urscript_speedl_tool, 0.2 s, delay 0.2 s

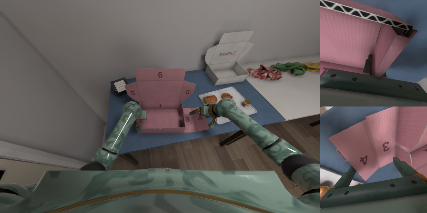R 254 601 354, -28 90 34, -95 -30 1, 109. L -137 634 350, -1 94 33, -100 0 -3, 9. Base. Head 0 55. Camera 653, 0 82 57, 100 0 0

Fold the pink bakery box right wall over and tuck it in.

speedl(in_tool([-0.009, 0.064, -0.020, 0.50, -0.01, -0.18]), a=5) # right
rq_move(112) # right
speedl(in_tool([0.000, 0.000, 0.000, 0.00, 0.00, 0.00]), a=5) # left
rq_move(254) # left
set_base([0.000, 0.000, 0.00])
set_head([0.00, 0.00])
